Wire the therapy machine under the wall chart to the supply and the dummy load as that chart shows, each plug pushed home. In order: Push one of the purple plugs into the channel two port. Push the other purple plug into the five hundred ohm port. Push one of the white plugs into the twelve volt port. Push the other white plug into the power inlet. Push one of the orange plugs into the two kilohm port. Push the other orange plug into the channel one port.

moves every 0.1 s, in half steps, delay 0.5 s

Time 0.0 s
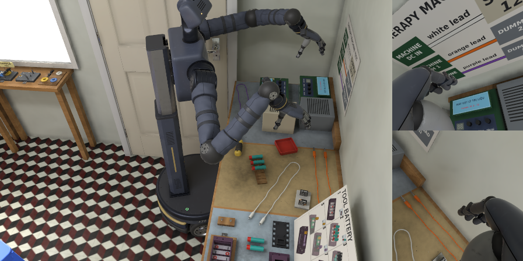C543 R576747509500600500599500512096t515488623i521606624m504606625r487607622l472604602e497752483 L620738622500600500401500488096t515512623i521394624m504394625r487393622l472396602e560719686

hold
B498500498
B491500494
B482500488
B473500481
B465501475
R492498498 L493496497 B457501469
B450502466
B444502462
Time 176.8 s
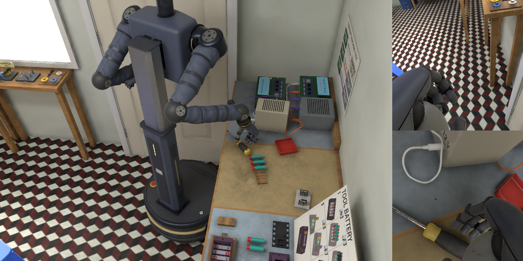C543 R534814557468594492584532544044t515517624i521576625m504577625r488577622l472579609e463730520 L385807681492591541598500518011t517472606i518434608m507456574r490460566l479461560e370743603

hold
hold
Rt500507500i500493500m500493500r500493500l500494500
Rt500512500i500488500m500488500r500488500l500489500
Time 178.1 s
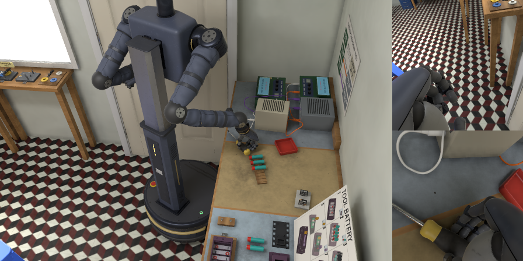C543 R535822556472596492585528545030t515525624i521570625m504571625r488568622l473569610e463733523 L385807681492591541598500518011t517472606i518434608m507457574r490460566l479461560e370743603

R497500502499518498500e484502513
R495500503501524497500e483498511
R495500503502528499500e481500515
R495500503500532500500e481502518
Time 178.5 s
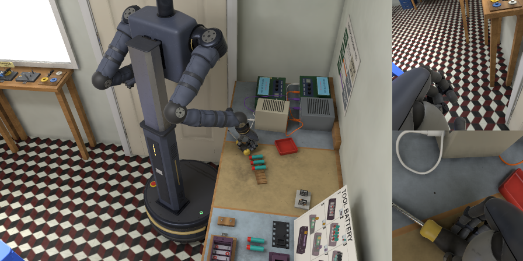C543 R535822556472596493585528544028t515525624i521568626m504569625r487566622l472566610e463733523 L385807681492591541598500518011t517472606i518434608m507457574r490460566l479461560e370743603

R495500503499532498500e480504520
R494500502500532500500e480504520
R494500502500532500500e483506521
R496500501500530500500e484504520
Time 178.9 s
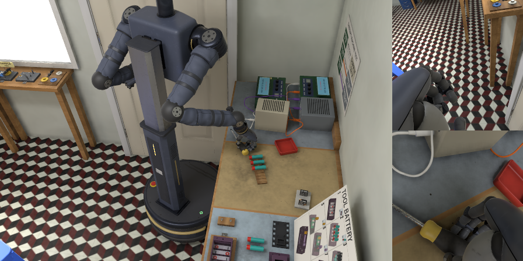C543 R534822557472596497591527531028t515525625i521568626m504569625r487566622l472566610e460733525 L385807681492591541598500518011t517472606i518434608m507457574r490460566l479461560e370743603

R496500501500528500500e488504515
R497502499498522501500e493502507
R497502499498516501500e497500502
R500500500500510500500
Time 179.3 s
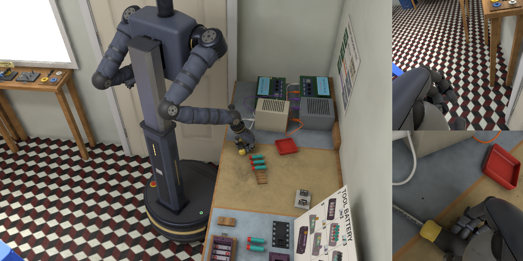C543 R533822557473596504596527508028t515525625i521568626m504569625r487566622l472566610e455734529 L385807681492591541598500518011t517472606i518434608m507457574r490460566l479461560e370743603

hold
hold
Rt501510498i500496499r500499500
Rt500504499i500498500m500499500e503496493
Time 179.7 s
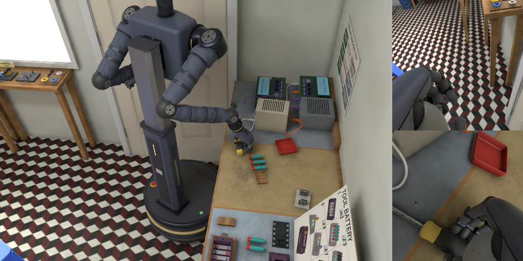C543 R532822558474596509596527490028t514525625i521568626m504569625r487566622l472566610e453735532 L385807681492591541598500518011t517472606i518434608m507457574r490460566l479461560e370743603

Rt500499500i500501500m500501500r500501500l500501500e507494488
Rt500498500i500502500m500502500r500502500l500502500
Rt500497500i500503500m500503500r500503500l500504500
Rt500496500i500504500m500504500r500504500l500505500
Rt501491500i500510500m500510500r500511500l500514500
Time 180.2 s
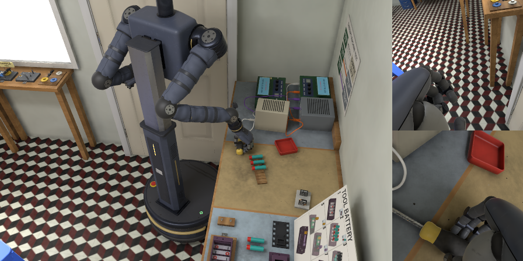C543 R532822558474596510595527487028t514525625i521568626m504569625r487567622l472566610e452735533 L385807681492591541598500518011t517472606i518434608m507457574r490460566l479461560e370743603

Rt501488500i500513500m500513500r500513500l501514500
Rm500509500r500511500
Rl500506499
hold
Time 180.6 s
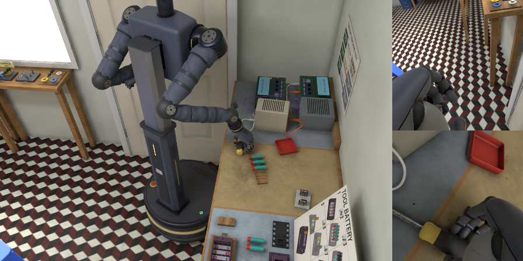C543 R532822558474596510595527487033t514522625i521570626m504571625r487569622l472569610e453734531 L385807681492591541598500518011t517472606i518434608m507457574r490460566l479461560e370743603

hold
hold
R500498500e502494492
R500496500e509490485
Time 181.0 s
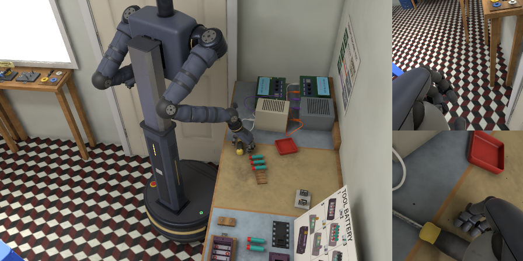C543 R532822558474596510595527487057t514511625i521583626m504583625r487582622l473584610e453734531 L385807681492591541598500518011t517472606i518434608m507457574r490460566l479461560e370743603

R503482498499500503500e518482469
R504464495501500509500e518480469
R505454482503500512500e506486487
R506448470504500514500e494494502
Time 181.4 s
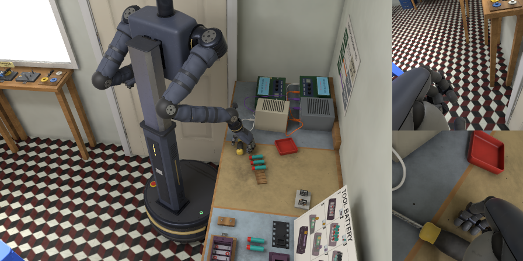C543 R532822558474596510595527487060t515509625i521584626m504584625r487584622l472587609e453734531 L385807681492591541598500518011t517472606i518434608m507457574r490460566l479461560e370743603

R504448447507500514500e490496507
R505450427510498515500e494496502
R504452416512498514500e503494493
R506452415512498514500e510494486
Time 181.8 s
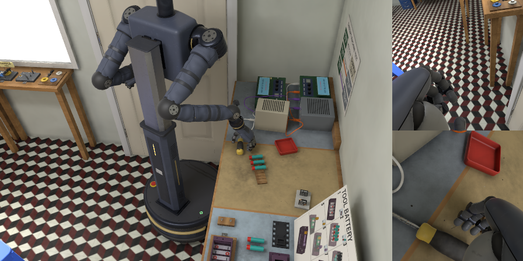C543 R533816557470595510594531487060t515509625i521584626m504584625r487584622l472587609e456731526 L385807681492591541598500518011t517472606i518434608m507457574r490460566l479461560e370743603

R505454420510498512500e518496483
R506458429510498512500e521498481
R504468447508498509500e521498484
R502480467503500505500e512498490
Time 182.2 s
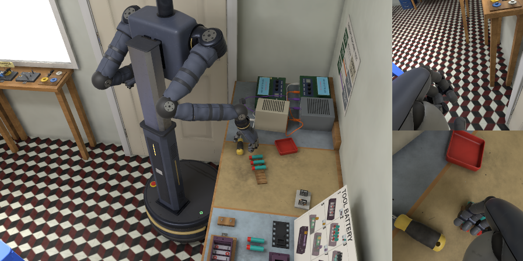C543 R534805544460590515590542489060t515509625i521584626m504584625r487584622l472587609e455729527 L385807681492591541598500518011t517472606i518434608m507457574r490460566l479461560e370743603

R502490484e506498494
R499496496501500502500e503500498
hold
hold
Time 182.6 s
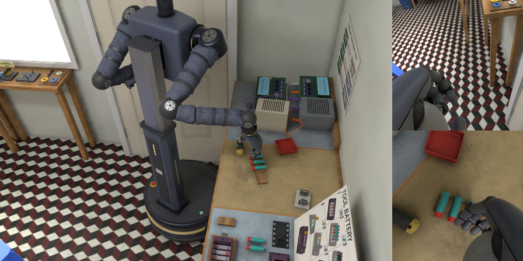C543 R534795527452585522586550495060t515509625i521584626m504584625r487584622l472587609e458728523 L385807681492591541598500518011t517472606i518434608m507456574r490460566l479461560e370743603

hold
hold
hold
hold
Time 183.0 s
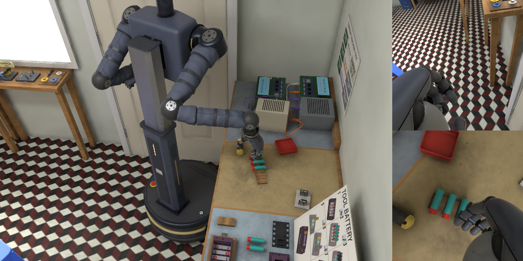C543 R535793524450584523585552495060t515509625i521584626m504584625r487584622l472587609e460728522 L385807681492591541598500518011t517472606i518434608m507457574r490460566l479461560e370743603

hold
hold
hold
hold
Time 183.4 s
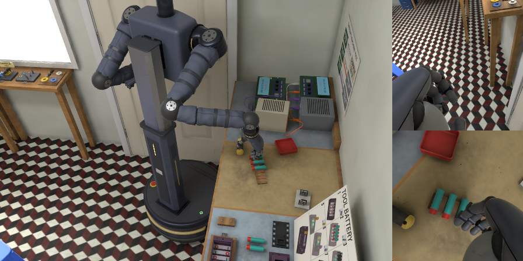C543 R535793525450584523585552495060t515509625i521584626m504584625r487584622l472587609e460728522 L385807681492591541598500518011t517472606i518434608m507457574r490460566l479461560e370743603

hold
hold
hold
hold
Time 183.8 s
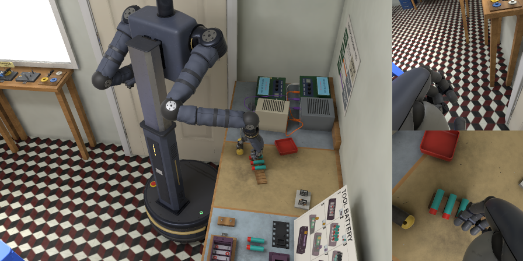C543 R535793525450584523585552495060t515509625i521584626m504584625r487584622l472587609e460728522 L385807681492591541598500518011t517472606i518434608m507457574r490460566l479461560e370743603

done
